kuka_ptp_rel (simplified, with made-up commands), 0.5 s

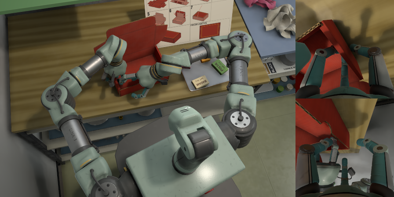R joints 76 44 -84 133 -139 70 131, 433 -38 84, 31 56 -76, -61 74 30, 69, tips 0 -43 146, 37 21 147, -36 21 146. L joints 82 8 -86 82 -138 116 120, 515 -7 29, 0 5 -100, 8 100 5, 17, tips 0 23 145, 10 -8 143, -12 -8 142. Torso joints 337. Base. Camera -37 176 1116, 34 -22 -91, -47 -88 4

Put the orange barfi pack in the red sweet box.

R: PTP_REL {A1 2.88, A2 0.11, A3 1.79, A4 0.66, A5 3.41, A6 1.88, A7 -0.54}
R: GRIP(68.4)
R: SET_thumb({thumb_x 0.0, thumb_y 1.3, thumb_z 0.0})
R: SET_index({index_x -1.3, index_y -1.3, index_z -0.1})
R: SET_middle({middle_x 0.9, middle_y 0.2, middle_z -0.1})
L: PTP_REL {A1 -0.04, A2 0.18, A3 0.00, A4 0.20, A5 -0.02, A6 -0.03, A7 0.04}
L: GRIP(53.2)
L: SET_thumb({thumb_x 0.0, thumb_y 1.5, thumb_z 1.4})
L: SET_index({index_x 7.0, index_y -2.1, index_z 0.5})
L: SET_middle({middle_x -7.0, middle_y -3.5, middle_z 1.6})
